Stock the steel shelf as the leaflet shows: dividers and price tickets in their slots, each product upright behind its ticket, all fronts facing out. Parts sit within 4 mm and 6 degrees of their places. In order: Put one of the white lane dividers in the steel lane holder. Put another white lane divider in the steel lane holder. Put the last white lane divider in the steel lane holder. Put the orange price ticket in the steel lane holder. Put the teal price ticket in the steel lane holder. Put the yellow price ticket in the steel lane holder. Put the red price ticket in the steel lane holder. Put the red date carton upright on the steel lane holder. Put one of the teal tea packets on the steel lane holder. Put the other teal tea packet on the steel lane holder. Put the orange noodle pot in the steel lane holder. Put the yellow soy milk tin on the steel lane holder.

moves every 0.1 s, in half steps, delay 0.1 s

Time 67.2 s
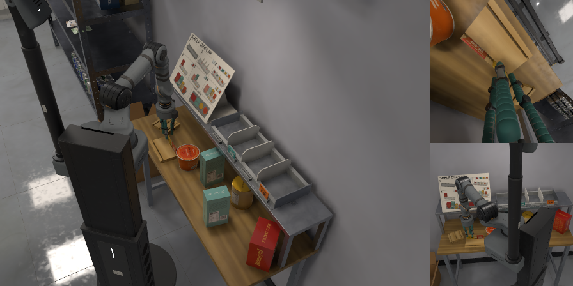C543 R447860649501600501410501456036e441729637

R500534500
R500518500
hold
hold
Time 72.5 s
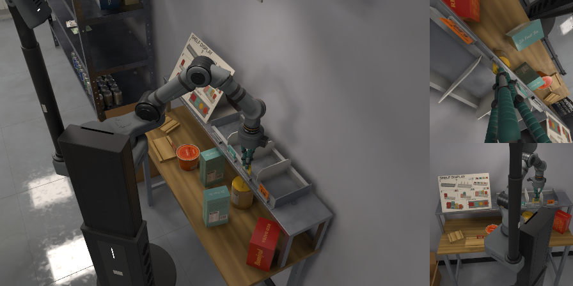C543 R543796535500600500412500452007e494692547

R502518501
R502520501
R500516500
R500516500
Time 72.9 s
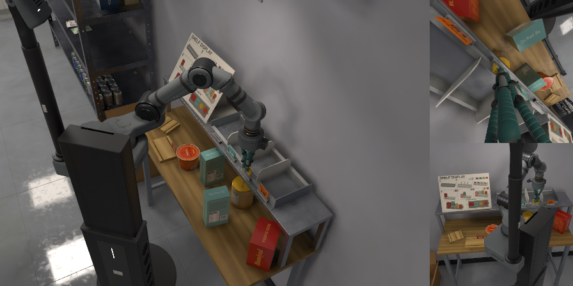C543 R543799535500600500412500452007e495693547

R500518500
R500518500
R500518500
hold
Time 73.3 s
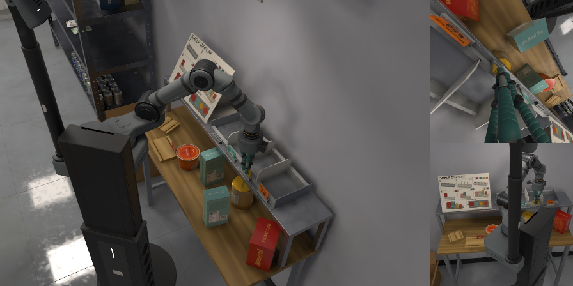C543 R543803535500600500412500452007e497695546

hold
hold
R500504500500500500511
hold
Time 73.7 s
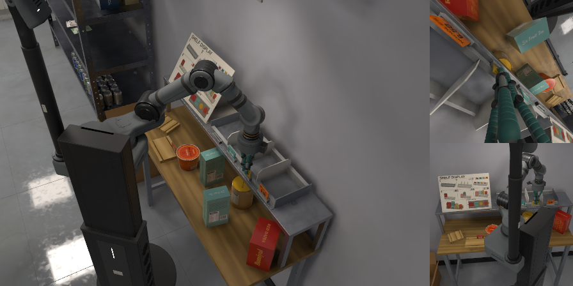C543 R543803535500600501412501452007e497695546

hold
hold
hold
hold
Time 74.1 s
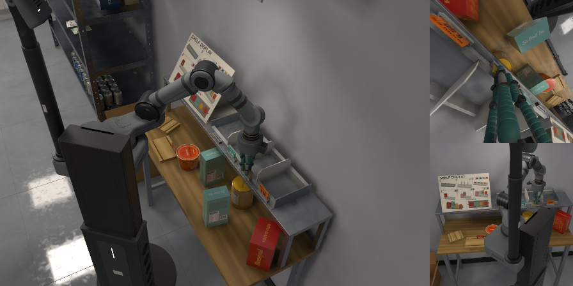C543 R543804535500600501412501452018e497696546

hold
hold
hold
R500480500
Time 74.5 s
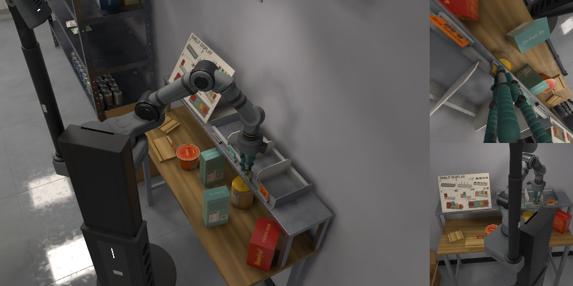C543 R543803535500600501412500452018e497695546

R498458499
R490448502
R479452508
R452462522499500502500
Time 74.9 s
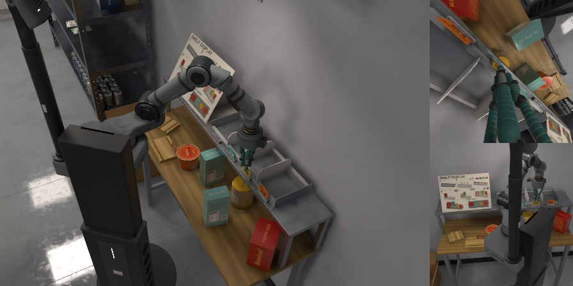C543 R539793536501600500412501452018e492690548

R424472536499500502518
R409482549
R406490556499502502500
R411502560
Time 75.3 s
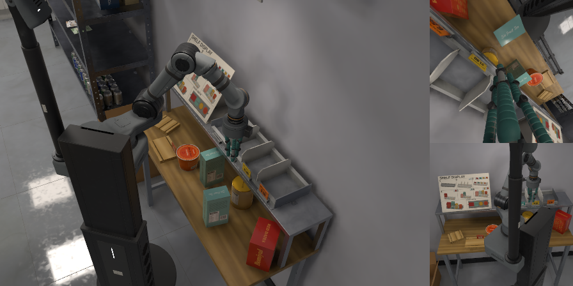C543 R520789547501600500412501453036e476681556

R416514567
R424526575501502503500
R430534580
R438542582499502502500
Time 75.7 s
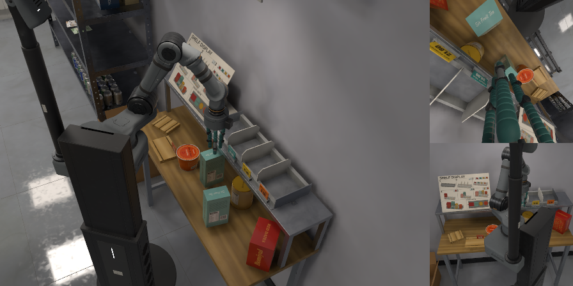C543 R506795561501600500411501454036e465678566

R444548582
R449554582
R452556581502502501500
R454556580
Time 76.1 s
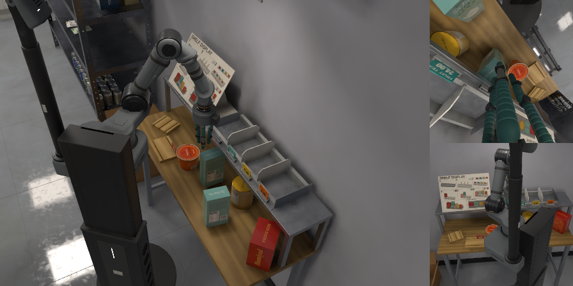C543 R494806579500600500411500455036e464682577

R454558580
R452560579
R452560579500502500500
R451560577
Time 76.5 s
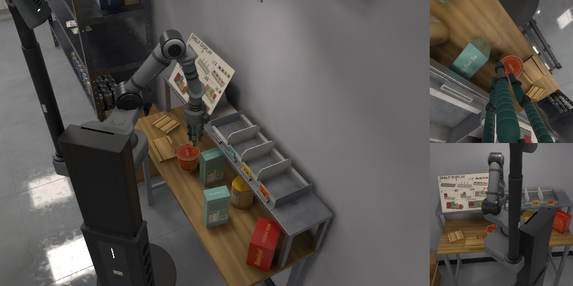C543 R484820596499600499410499456036e465691591

R448560575
R445560572
R442562573
R443562571
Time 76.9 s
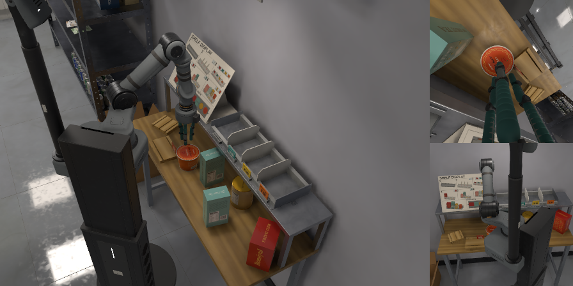C543 R472833613499600499410499456036e462702607

R440562567
R443562562
R447562557
R462554544
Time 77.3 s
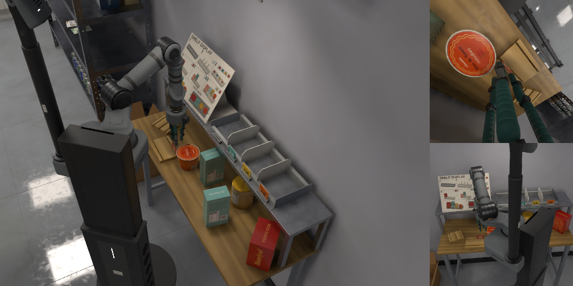C543 R459848626499600499410499456036e454716622

R479540528
R492522512503502499500
hold
hold
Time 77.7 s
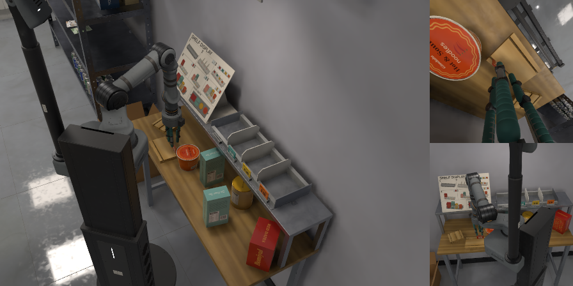C543 R456854629500600500410500457036e450722623

hold
hold
R502500501
R502506501500498500500
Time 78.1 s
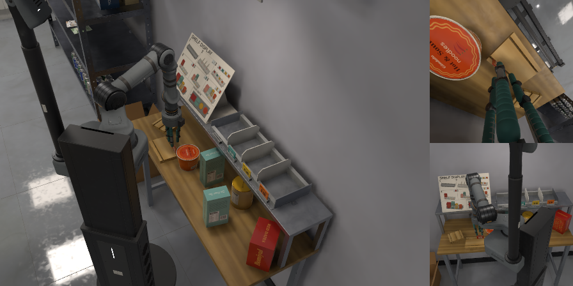C543 R457854630500600500410500457036e450722623

R501518503
R500532504499498502500
R498542504
R499542502
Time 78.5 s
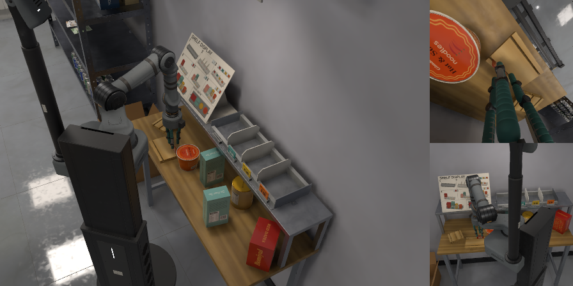C543 R456861630499600499410499455036e450728624

R500536500
R498526499
hold
hold
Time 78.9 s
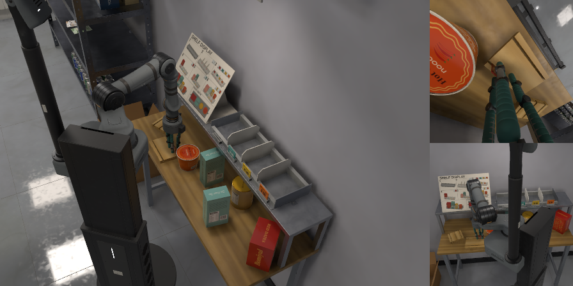C543 R456866630499600500411499455036e450734624

hold
R500500500500500500464
hold
hold
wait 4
